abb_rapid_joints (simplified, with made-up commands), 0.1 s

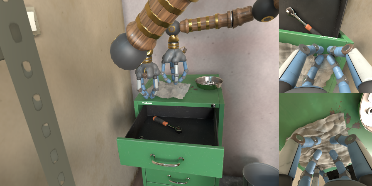R joints 10 58 -77 62 55 -85 -108, 761 23 906, 0 0 -100, -92 38 0, 41, tips 0 -30 179, 30 0 179, 0 30 179, -30 0 179. L joints 38 48 -79 77 47 -89 -41, 734 201 868, 1 0 -100, -24 97 0, 20, tips 0 20 179, 20 0 178, 0 -20 179, -19 0 179. Torso joints 502. Camera -195 620 1297, 86 -34 -38, -40 -91 -10
T_ROB_R: MoveAbsJ [10.0,57.5,-76.6,62.3,55.0,-85.3,-107.6], v10, fine, tool0;
T_ROB_R: g_MoveTo 41.2;
T_ROB_R: Set_thumb [0.0,-30.3,178.7];
T_ROB_R: Set_index [29.9,-0.5,178.9];
T_ROB_R: Set_middle [0.0,30.5,179.2];
T_ROB_R: Set_ring [-29.7,-0.2,179.1];
T_ROB_L: MoveAbsJ [37.5,48.0,-78.7,77.0,46.5,-88.9,-40.7], v10, fine, tool0;
T_ROB_L: g_MoveTo 19.8;
T_ROB_L: Set_thumb [0.0,19.8,178.7];
T_ROB_L: Set_index [19.9,-0.4,178.4];
T_ROB_L: Set_middle [0.1,-19.6,178.7];
T_ROB_L: Set_ring [-18.9,-0.1,178.6];
Set_torso [502.3];

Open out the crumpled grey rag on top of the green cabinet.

T_ROB_R: MoveAbsJ [10.7,55.8,-76.2,65.8,53.2,-86.9,-97.0], v150, fine, tool0;
T_ROB_R: g_MoveTo 40.6;
T_ROB_R: Set_thumb [0.0,-30.9,178.9];
T_ROB_R: Set_index [30.1,-0.7,178.8];
T_ROB_R: Set_middle [-0.1,30.6,179.2];
T_ROB_R: Set_ring [-29.8,-0.2,179.1];
T_ROB_L: MoveAbsJ [37.3,47.9,-78.7,76.3,46.7,-88.8,-40.9], v30, fine, tool0;
T_ROB_L: g_MoveTo 23.9;
T_ROB_L: Set_thumb [0.0,20.0,178.8];
T_ROB_L: Set_index [20.0,-0.4,178.4];
T_ROB_L: Set_middle [1.2,-23.6,180.7];
T_ROB_L: Set_ring [-25.9,3.9,181.6];
